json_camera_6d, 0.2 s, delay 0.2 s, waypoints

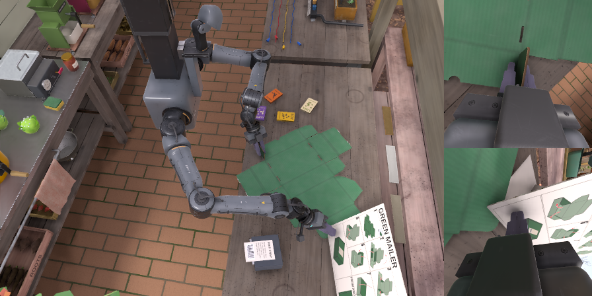R 445 340 1340, 81 51 28, 47 -29 -84, 0. L 189 17 1605, 32 83 46, -89 43 -16, 15. Base. Camera 1408, -9 -53 -85
{"right": {"position": [0.445, 0.340, 1.340], "rotation": [0.342, -0.813, 0.471, 0.469, -0.286, -0.836], "gripper": 0.000}, "left": {"position": [0.189, 0.017, 1.605], "rotation": [0.333, 0.355, -0.874, -0.888, 0.431, -0.164], "gripper": 0.015}, "base": [0.000, 0.000, 0.000]}

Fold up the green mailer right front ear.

{"right": {"position": [0.442, 0.340, 1.341], "rotation": [0.335, -0.817, 0.469, 0.368, -0.345, -0.863], "gripper": 0.005}, "left": {"position": [0.195, 0.015, 1.603], "rotation": [0.453, 0.323, -0.831, -0.885, 0.275, -0.376], "gripper": 0.015}, "base": [0.000, 0.000, 0.000]}
